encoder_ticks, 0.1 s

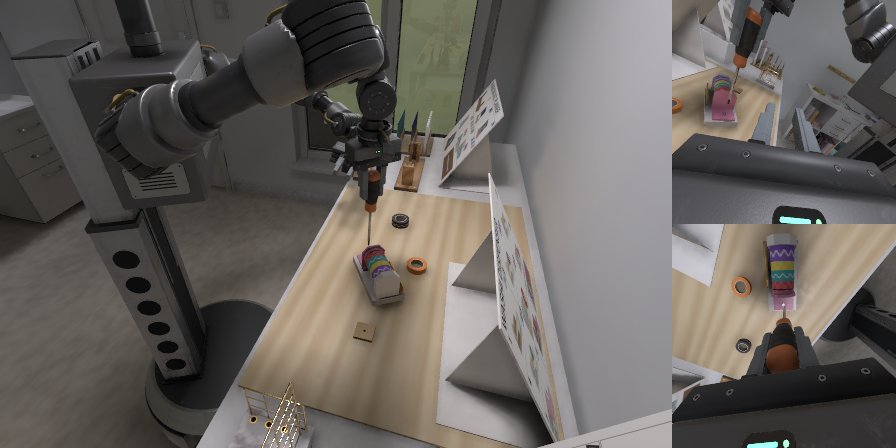R joints 120 29 -115 113 -71 20 -114, 489 -212 224, 0 0 -100, -97 -26 0, 29. L joints 73 26 -99 88 -6 52 -103, 455 -43 184, -45 -89 -3, -87 43 25, 26. Torso joints 679. Base. Camera 295 -887 641, 13 80 -59, 98 -18 -2
3414,2373,735,3328,1244,2281,756,29,2873,2343,924,3055,1977,2638,875,26,679,0,0,2048

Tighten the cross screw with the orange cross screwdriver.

3415,2373,736,3329,1244,2282,756,15,2873,2343,924,3055,1977,2637,875,26,679,0,0,2048
